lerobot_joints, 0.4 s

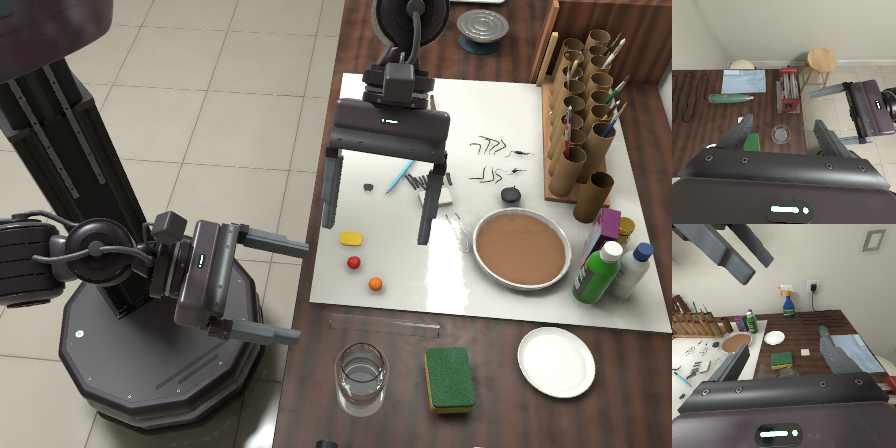R joints 54 36 -78 102 -5 -20 -116, 587 76 324, 64 71 -31, 74 -67 0, 102. L joints 86 53 -74 91 -64 7 -102, 624 163 416, 40 -51 -77, -79 -62 0, 88. Torso joints 827. Camera 890 -97 915, -47 37 -80, 63 78 -1
{"right_j1.pos": 54.3, "right_j2.pos": 36.2, "right_j3.pos": -78.3, "right_j4.pos": 101.8, "right_j5.pos": -4.8, "right_j6.pos": -20.0, "right_j7.pos": -116.2, "right_grip.pos": 93, "left_j1.pos": 86.3, "left_j2.pos": 52.5, "left_j3.pos": -73.6, "left_j4.pos": 90.7, "left_j5.pos": -64.3, "left_j6.pos": 7.0, "left_j7.pos": -102.2, "left_grip.pos": 80, "t1.pos": 826.5}

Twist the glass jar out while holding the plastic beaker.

{"right_j1.pos": 54.9, "right_j2.pos": 36.3, "right_j3.pos": -78.1, "right_j4.pos": 102.2, "right_j5.pos": -5.4, "right_j6.pos": -20.4, "right_j7.pos": -115.6, "right_grip.pos": 93, "left_j1.pos": 87.1, "left_j2.pos": 52.5, "left_j3.pos": -73.6, "left_j4.pos": 90.7, "left_j5.pos": -64.8, "left_j6.pos": 7.3, "left_j7.pos": -101.9, "left_grip.pos": 80, "t1.pos": 782.7}
